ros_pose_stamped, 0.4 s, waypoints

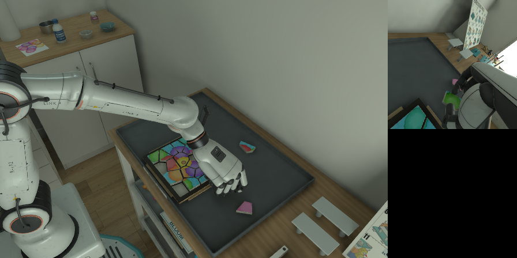R 574 -214 43, 1 0 -100, 33 -94 0, 15, tips 24 41 155, 25 91 157, 9 64 89, -14 59 80, -31 59 72. Base. Camera 194 -623 807, 41 61 -68, 82 -58 -3
pose: {position: {x: 0.5737, y: -0.2141, z: 0.0428}, orientation: {x: -0.985, y: -0.170, z: -0.004, w: 0.001}}
gripper: {position: 0.0151}
thumb: {thumb_x: 0.0244, thumb_y: 0.0408, thumb_z: 0.1546}
index: {index_x: 0.0246, index_y: 0.0906, index_z: 0.1566}
middle: {middle_x: 0.0091, middle_y: 0.0637, middle_z: 0.0891}
ring: {ring_x: -0.0139, ring_y: 0.0593, ring_z: 0.0801}
little: {little_x: -0.0309, little_y: 0.0589, little_z: 0.0725}
base: {forward: 0.0000, left: 0.0000, turn_left: 0.000}

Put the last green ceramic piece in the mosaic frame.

pose: {position: {x: 0.5344, y: -0.1818, z: 0.0430}, orientation: {x: -0.983, y: 0.186, z: -0.002, w: -0.002}}
gripper: {position: 0.0000}
thumb: {thumb_x: 0.0251, thumb_y: 0.0468, thumb_z: 0.1524}
index: {index_x: 0.0255, index_y: 0.0848, index_z: 0.1544}
middle: {middle_x: 0.0092, middle_y: 0.0640, middle_z: 0.0890}
ring: {ring_x: -0.0149, ring_y: 0.0613, ring_z: 0.0791}
little: {little_x: -0.0301, little_y: 0.0583, little_z: 0.0724}
base: {forward: -0.0001, left: 0.0001, turn_left: 0.000}
